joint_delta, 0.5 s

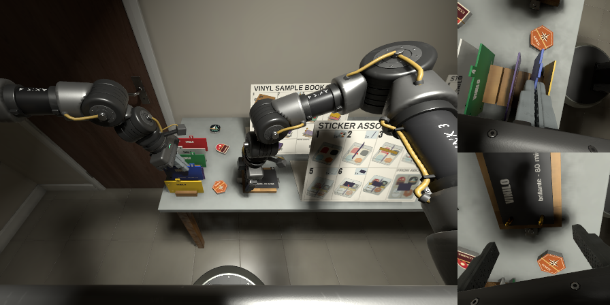R joints 99 11 -115 112 -60 -11 -88, 476 -65 74, 16 10 -98, -98 -10 -18, 99. L joints 100 40 -110 118 -50 6 78, 468 150 135, 1 -43 -90, -100 -1 0, 2. Torso joints 776. Base. Head 0 50. Camera 127 -1 617, 64 0 -77, 0 -100 0

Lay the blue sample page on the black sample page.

R590452555668458376634500 L541444549390479676637498 B500500500
